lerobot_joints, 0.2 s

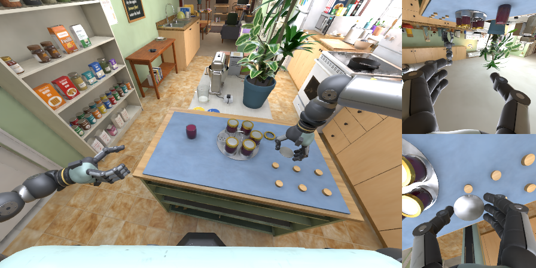R joints 118 60 -125 106 -78 9 -106, 487 -388 1038, -1 -3 -100, -53 -85 3, 58, tips 0 -39 145, 23 36 146, 0 37 147, -23 36 147. L joints 80 105 -121 120 14 51 -30, 392 298 1115, 44 -90 -2, 90 44 1, 84, tips 0 51 145, 23 -49 146, 0 -50 146, -23 -50 146. Torso joints 817. Base. Camera 132 1 1542, 67 1 -74, 1 -100 0
{"right_j1.pos": 118.1, "right_j2.pos": 60.3, "right_j3.pos": -125.1, "right_j4.pos": 106.0, "right_j5.pos": -77.9, "right_j6.pos": 9.4, "right_j7.pos": -105.8, "right_grip.pos": 46, "right_thumb_x.pos": 0.0, "right_thumb_y.pos": -38.5, "right_thumb_z.pos": 145.3, "right_index_x.pos": 23.0, "right_index_y.pos": 35.7, "right_index_z.pos": 146.5, "right_middle_x.pos": 0.0, "right_middle_y.pos": 37.3, "right_middle_z.pos": 146.8, "right_ring_x.pos": -23.0, "right_ring_y.pos": 35.9, "right_ring_z.pos": 146.8, "left_j1.pos": 79.6, "left_j2.pos": 105.0, "left_j3.pos": -121.5, "left_j4.pos": 120.0, "left_j5.pos": 14.0, "left_j6.pos": 51.5, "left_j7.pos": -30.1, "left_grip.pos": 66, "left_thumb_x.pos": 0.0, "left_thumb_y.pos": 51.4, "left_thumb_z.pos": 145.0, "left_index_x.pos": 23.0, "left_index_y.pos": -49.3, "left_index_z.pos": 146.4, "left_middle_x.pos": 0.0, "left_middle_y.pos": -50.0, "left_middle_z.pos": 146.3, "left_ring_x.pos": -23.0, "left_ring_y.pos": -49.9, "left_ring_z.pos": 146.4, "t1.pos": 817.1, "forward.pos": 0.0, "left.pos": 0.0, "turn_left.pos": 0.0}

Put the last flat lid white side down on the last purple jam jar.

{"right_j1.pos": 118.1, "right_j2.pos": 60.2, "right_j3.pos": -125.1, "right_j4.pos": 106.1, "right_j5.pos": -77.9, "right_j6.pos": 9.4, "right_j7.pos": -105.6, "right_grip.pos": 44, "right_thumb_x.pos": 0.0, "right_thumb_y.pos": -37.0, "right_thumb_z.pos": 145.3, "right_index_x.pos": 23.0, "right_index_y.pos": 35.3, "right_index_z.pos": 146.4, "right_middle_x.pos": 0.0, "right_middle_y.pos": 36.1, "right_middle_z.pos": 146.7, "right_ring_x.pos": -23.0, "right_ring_y.pos": 35.5, "right_ring_z.pos": 146.8, "left_j1.pos": 79.6, "left_j2.pos": 105.0, "left_j3.pos": -121.5, "left_j4.pos": 119.9, "left_j5.pos": 14.1, "left_j6.pos": 51.6, "left_j7.pos": -30.1, "left_grip.pos": 67, "left_thumb_x.pos": 0.0, "left_thumb_y.pos": 51.8, "left_thumb_z.pos": 144.9, "left_index_x.pos": 23.0, "left_index_y.pos": -49.7, "left_index_z.pos": 146.4, "left_middle_x.pos": 0.0, "left_middle_y.pos": -50.3, "left_middle_z.pos": 146.3, "left_ring_x.pos": -23.0, "left_ring_y.pos": -49.5, "left_ring_z.pos": 146.3, "t1.pos": 817.1, "forward.pos": 0.0, "left.pos": 0.0, "turn_left.pos": 1.8}
